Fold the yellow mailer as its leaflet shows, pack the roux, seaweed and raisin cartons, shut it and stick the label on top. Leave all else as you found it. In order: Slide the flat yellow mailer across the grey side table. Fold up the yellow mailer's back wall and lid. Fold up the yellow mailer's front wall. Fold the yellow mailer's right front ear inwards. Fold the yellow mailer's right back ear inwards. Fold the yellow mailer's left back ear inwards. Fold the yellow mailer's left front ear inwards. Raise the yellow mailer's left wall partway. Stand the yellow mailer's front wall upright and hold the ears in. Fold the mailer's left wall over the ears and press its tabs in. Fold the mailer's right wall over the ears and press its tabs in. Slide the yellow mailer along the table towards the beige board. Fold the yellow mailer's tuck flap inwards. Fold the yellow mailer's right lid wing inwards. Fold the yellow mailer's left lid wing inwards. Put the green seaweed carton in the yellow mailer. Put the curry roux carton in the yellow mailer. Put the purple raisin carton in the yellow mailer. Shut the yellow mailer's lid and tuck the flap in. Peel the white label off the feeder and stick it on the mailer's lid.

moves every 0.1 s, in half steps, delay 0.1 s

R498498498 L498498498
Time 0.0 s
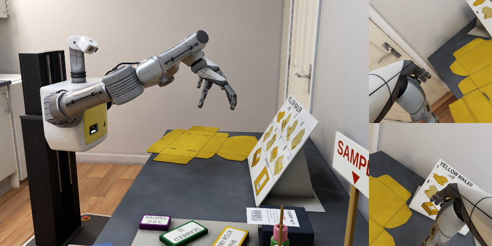C516 R531578589500600500597500476103t509490633i525612635m507613635r489613631e452548529 L533579701500600500403500524104t509510633i525388635m506387635r489387631e470574773

E490502
E465507
R496498500 E432514
E403521
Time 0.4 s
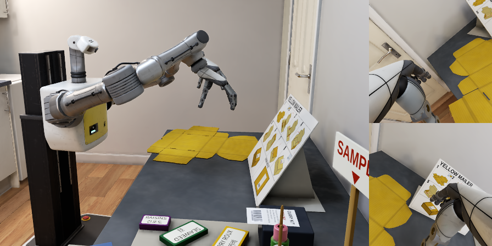C516 R531578589500600500597500476103t509490633i525612635m507613635r489613631e452548529 L533579701500600500403500524104t509510633i525388635m506387635r489387631e470574773

E389524
E395522
E419517
hold
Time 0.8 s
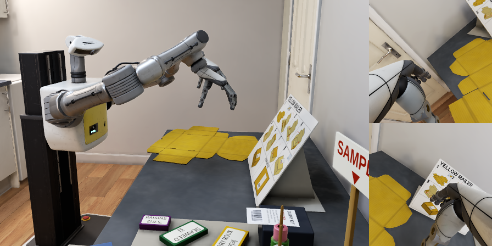C516 R531578589500600500597500476103t509490633i525612635m507613635r489613631e452548529 L533579701500600500403500524104t509510633i525388635m506387635r489387631e470574773

hold
hold
hold
hold
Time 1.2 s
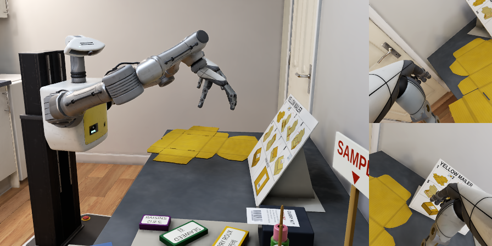C516 R531578589500600500597500476103t509490633i525612635m507613635r489613631e452548529 L533579701500600500403500524104t509510633i525388635m506387635r489387631e470574773

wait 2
L497496499
R497490499e503496501 L497490499e503494498
R497480499e503484501 L497478499e503484498
R496470498e503472501 L496468498e503472498
R496460498e501464502 L496460498e503464498
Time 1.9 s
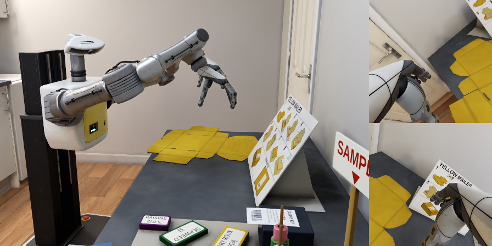C516 R531575589500600500597500476103t509490633i525612635m507613635r489613631e452545529 L533576701500600500403500524104t509510633i525388635m506387635r489387631e470570773

R499452498e502460503 L497452499e504460495
R499446498e503458505 L497446499e506458494
R497452499e502460503 L497452499e506460494
R496458498e503464501 L496458498e505464497
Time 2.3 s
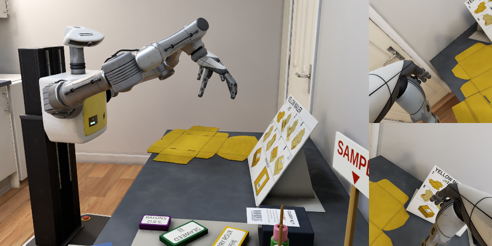C516 R531565589500600500597500476103t509490633i525612635m507613635r489613631e452535530 L533565701500600500403500524104t509510633i525388635m506387635r489387631e470561773

R496460498e503462501 L496458498e505462497
R497458499e503460501 L497456499e503460498
R497452499e502458503 L497452499e505458497
R497456499e502462503 L497454499e505460497
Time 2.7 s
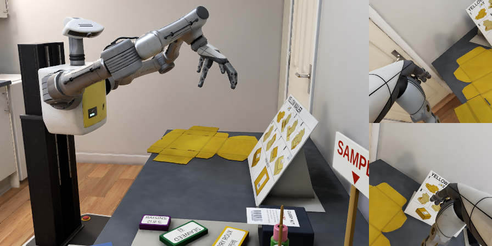C516 R531556589500600500597500476103t509490633i525612635m507613635r489613631e452526530 L533556701500600500403500524104t509510633i525388635m506387635r489387631e470552773

R496464498e503466501 L496462498e503466498
R496462498e503466501 L498462497e503464498
R499460498e503464501 L499460498e505464497
R497456499e504460502 L497454499e505462497
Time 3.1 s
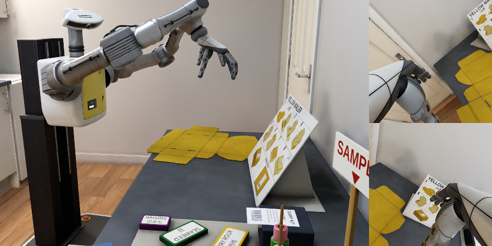C516 R531548589500600500597500476103t509490633i525612635m507613635r489613631e452519529 L533549701500600500403500524104t509510633i525388635m506387635r489387631e470545773

R497456499e503460501 L497454499e503460498
R496454498e503458501 L496454498e503458498
R496452498e501458502 L496452498e505458497
R497456499e501460502 L496456498e503462498
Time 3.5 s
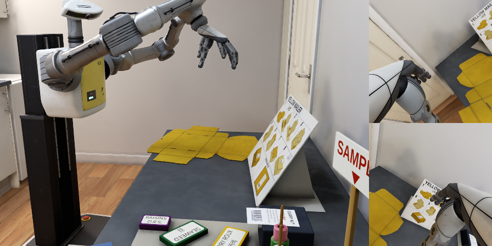C516 R531537589500600500597500476103t509490633i525612635m507613635r489613631e452507529 L533538701500600500403500524104t509510633i525388635m506387635r489387631e470533773

R497460499e504464502 L497460499e503464498
R497458499e503464501 L497458499e505462497
R496460498e503462501 L497458499e503462498
R496470498e502466499 L496468498e502466499
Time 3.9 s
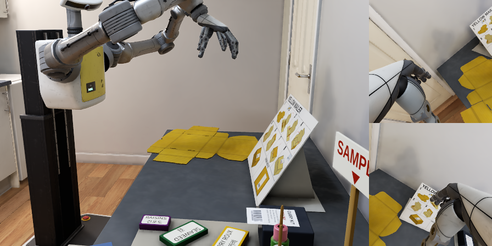C516 R531530589500600500597500476103t509490633i525612635m507613635r489613631e452501530 L533530701500600500403500524104t509510633i525388635m506387635r489387631e470527773

R496480498e503478501 L496478498e502478499
hold
R499496498
hold
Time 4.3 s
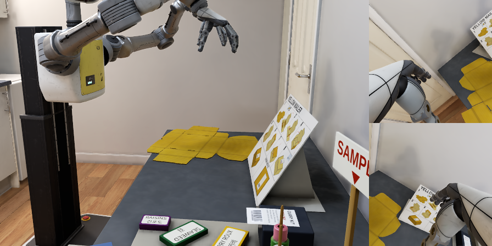C516 R531525589500600500597500476103t509490633i525612635m507613635r489613631e452496529 L533526701500600500403500524104t509510633i525388635m506387635r489387631e470522773

hold
hold
hold
B493500502
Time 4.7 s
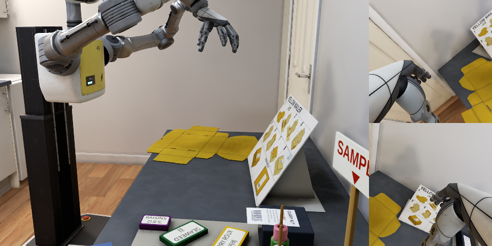C516 R531525589500600500597500476103t509490633i525612635m507613635r489613631e452496529 L533526701500600500403500524104t509510633i525388635m506387635r489387631e470522773

B480500507
B466501512
B454501515
B445501518
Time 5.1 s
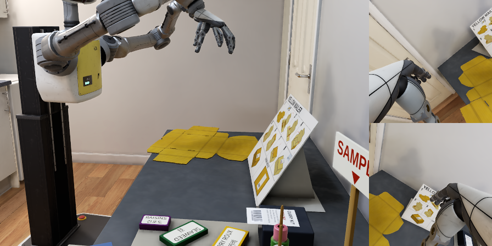C516 R523526595500600500598500479103t509490633i525612635m507613635r489613631e443495535 L522526707499600500402499521104t509510633i525388635m506387635r489387631e452521780

B441500520
B443500520
B448500518
B456500515
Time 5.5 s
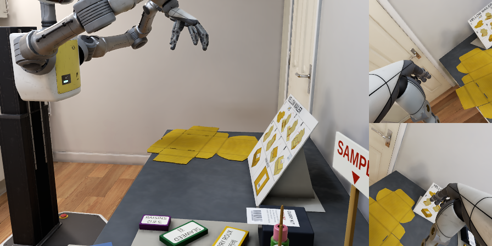C516 R502525609500600500599500484103t509490633i525612635m507613635r489613631e429495543 L496525721500600500401500516104t509510633i525388635m506387635r489387631e428521787

B468501511
B483501506
hold
hold
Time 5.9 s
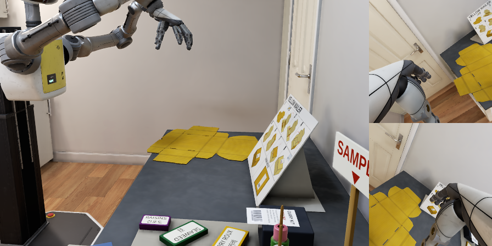C516 R489525617500600500599500487103t509490633i525612635m507613635r489613631e419496549 L479525728500600500401500513104t509510633i525388635m506387635r489387631e410522793

hold
hold
hold
hold
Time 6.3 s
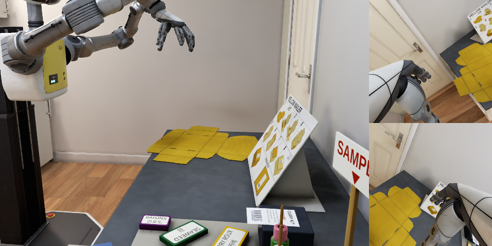C516 R491525617500600500599500487103t509490633i525612635m507613635r489613631e419495548 L481526728500600500401500513104t509510633i525388635m506387635r489387631e409521793

hold
hold
hold
hold
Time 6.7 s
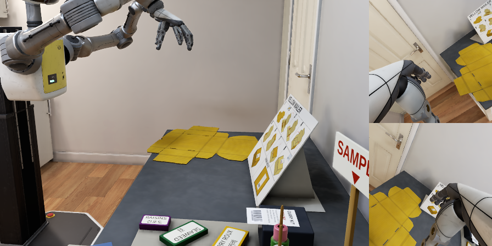C516 R491525617500600500599500487103t509490633i525612635m507613635r489613631e419496548 L481526728500600500401500513104t509510633i525388635m506387635r489387631e410522793

L499502498500502500500
L523532492500510504500
L562586481500522513500e539544475
L597650471502534519500e553570463
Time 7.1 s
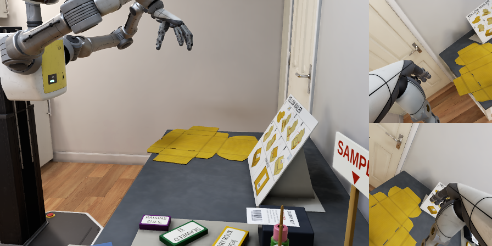C516 R490525617500600500599500487103t509490633i525612635m507613635r489613631e419496548 L484531727497600500402497518104t509510633i525388635m506387635r489387631e413526791

L610708467502542519500e554590455
L601748465505546515500e549600449
L574754469509546509500e544604443
L541726475509540505500e531590448
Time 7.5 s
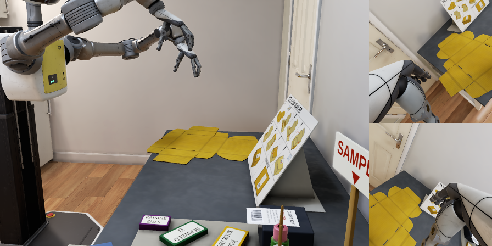C516 R491525617500600500599500487103t509490633i525612635m507613635r489613631e419495548 L506578721482598506414482547104t509510633i525388635m506387635r489387631e424546780

L519666483507528501500e518568461
L505586491505516498500e508536479
L498528496e504516489
hold
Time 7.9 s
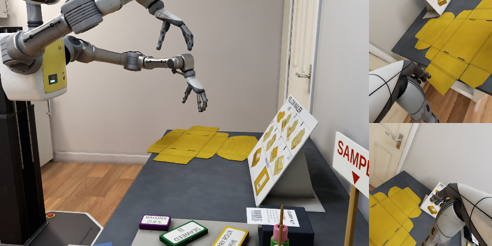C516 R491525617500600500599500487103t509490633i525612635m507613635r489613631e419495548 L510607718482597514424477561104t509510633i525388635m506387635r489387631e426555775

hold
hold
hold
hold
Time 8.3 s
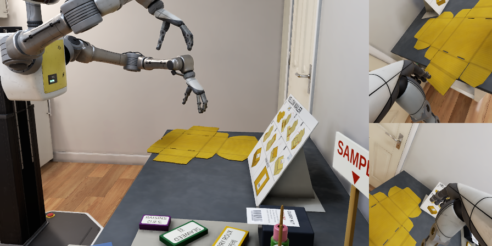C516 R491525617500600500599500487103t509490633i525612635m507613635r489613631e419495548 L510607718483597514424478561104t509510633i525388635m506387635r489387631e426555775

L495494498
hold
hold
hold
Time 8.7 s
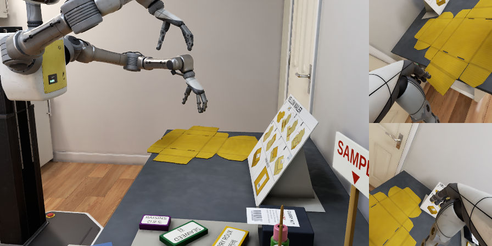C516 R491525617500600500599500487103t509490633i525612635m507613635r489613631e419495548 L510607718483598514424478561104t509510633i525388635m506387635r489387631e426555775

Lt500498501i500498499
Lt503481504i501489496m500492499r500497499
Lt509442502i502473486m499480496r498487496
Lt516410485i503467479m499464488r496478491
Lt518408466i503472478m498458478r494469482
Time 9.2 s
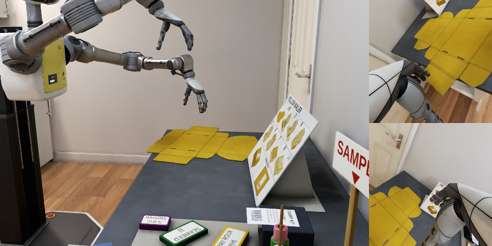C516 R491525617500600500599500487103t509490633i525612635m507613635r489613631e419495548 L510607718483598514424478561088t514475638i526369626m506373633r488379629e426555775

Lt513440467i502484485r494471480
Lm499485487r496481485
Li501495494m500494494r498490491
Lt501495495m500497497
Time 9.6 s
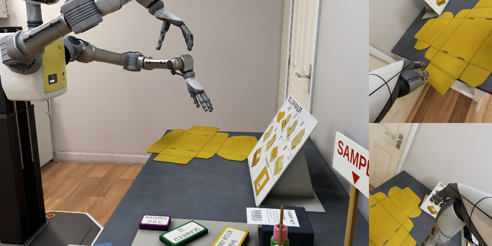C516 R491525617500600500599500487103t509490633i525612635m507613635r489613631e419495548 L510607718483598514424478561039t529399605i528351611m505337612r481346608e426555775

hold
R495502504505500502500 Li500496495
R491510515512502503500
R486518528521502508500e507518501
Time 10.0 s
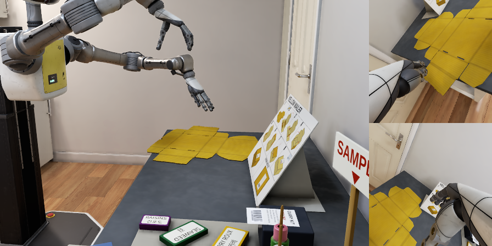C516 R490526618499600503599501487103t509490633i525612635m507613635r489613631e419497548 L510607718483598514424478561037t530395601i529349610m505334610r481343605e426555775

R481524541530504513500e508524499
R475528551539506518500e510532498
R468528561548510522500e511540495
R463524569557514529500e510546493
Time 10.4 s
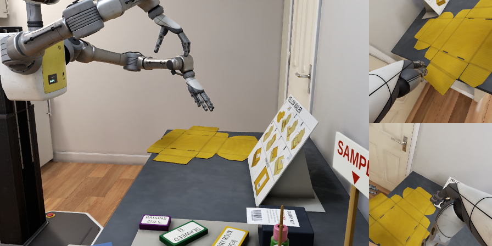C516 R486531629489596527598515485103t509490633i525612635m507613635r489613631e421502547 L510607718483598514424478561037t530395601i528349610m505334610r481343605e426555775

R458516576566520538500e513558494
R457506579571524549500e513566494
R458494576577530559500e510572493
R463478569580536569500e503574488
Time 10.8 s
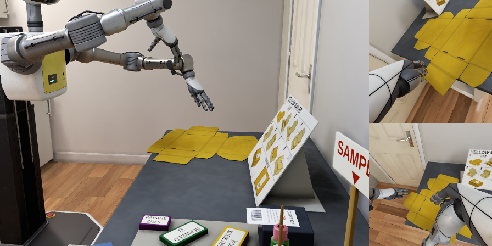C516 R477533648471565570585552487103t509490633i525612635m507613635r489613631e423515545 L510607718483598514424478561037t530395601i528349610m505334610r481343605e426555775

R473462556583540581500e501580488
R487446543584542593500e500586491
R504434529586544606500e497588493
R522428514586542617500e493584494
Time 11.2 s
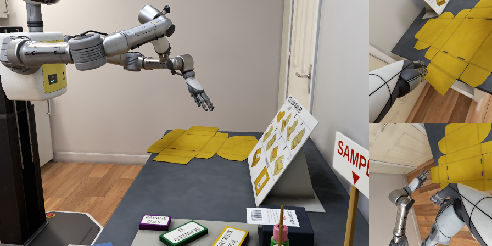C516 R473521661480494598535593513103t509490633i525612635m507613635r489613631e422530543 L510607718483598514424478561037t530395601i528349610m505334610r481343605e426555775

R541430499586540626500e493582499
R556442483584536637500e492576501
R568472471582532647500e491576504
R577510463579526655500e490574507
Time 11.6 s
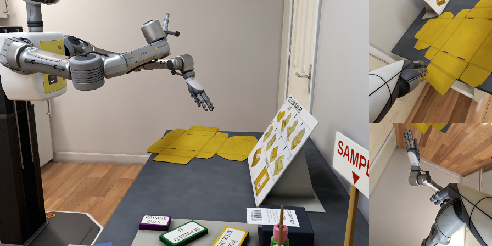C516 R486506660542447574462563567103t509490633i525612635m507613635r489613631e421545543 L510607718483598514424478561037t530395601i528349610m505334610r481343605e426555775

R577552461577522659500e486578508
R563584469569520657500
R537592481558520643500
R508586494544520621500e491552515
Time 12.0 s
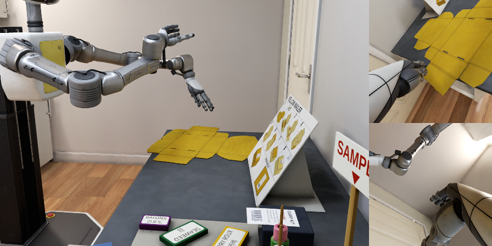C516 R503521652589501545459463583103t509490633i525612635m506613635r489613631e418557544 L510607718483598514424478561037t530395601i528349610m505334610r481343605e426555775

R485582500529520603500e494544516
R469590494516520594500e493534510
R465602472507526589500e487532500
R470620443501532585500e476536491
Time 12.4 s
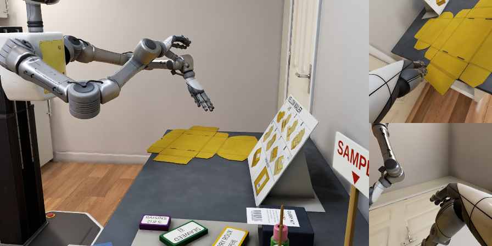C516 R500543650572558537514435575103t509490633i525612635m506613635r489613631e416566545 L510607718483598514424478561037t530395601i528349610m505334610r481343605e426555775

R474634415499542580500e468534482
R471636399494550573500e463534477
R466628390491552568500e463532477
R457614392491552561500e464528479
